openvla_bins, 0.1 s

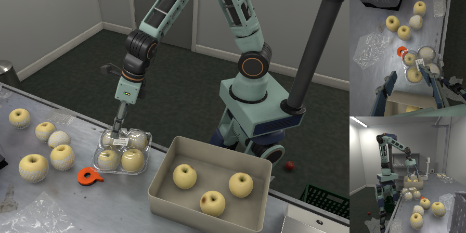R -180 27 900, -33 77 54, 5 -56 83, 73. Camera 845, 0 -74 -68

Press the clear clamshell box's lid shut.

129 129 122 128 128 128 166
